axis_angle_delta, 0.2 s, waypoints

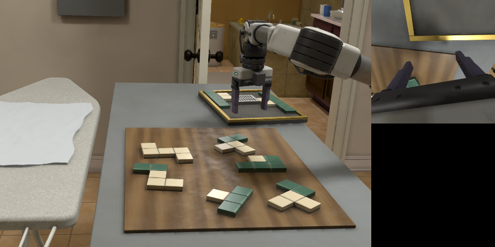R 570 -310 71, 0 0 -100, -98 -21 0, 92. Base. Camera 1121 1035 495, -24 -92 -32, -97 24 4

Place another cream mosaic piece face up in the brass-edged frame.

position: 3.1 4.3 -0.1; rotation: 0.24 -0.05 0.97 2.1
base: 0.0 0.0 0.0
